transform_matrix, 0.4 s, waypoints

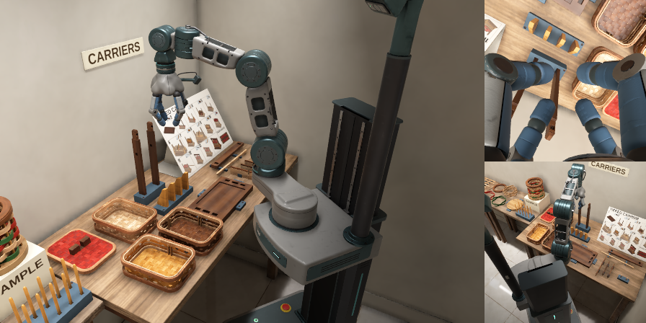R 331 -377 1162, 0 0 -100, 94 35 0, 40, tips 0 -29 157, 29 0 158, 0 29 158, -29 0 158. Base. Camera 632 763 1646, -39 -78 -49, -90 44 2
matrix: -0.350 0.937 -0.001 0.331 0.937 0.350 0.003 -0.377 0.003 0.000 -1.000 1.162; gripper: 0.040; thumb: 0.000 -0.029 0.157; index: 0.029 0.000 0.158; middle: 0.000 0.029 0.158; ring: -0.029 0.000 0.158
base: 0.000 0.000 0.000

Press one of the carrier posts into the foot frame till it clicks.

matrix: 0.222 0.975 0.000 0.348 0.975 -0.222 0.005 -0.431 0.005 -0.001 -1.000 1.169; gripper: 0.039; thumb: 0.000 -0.029 0.158
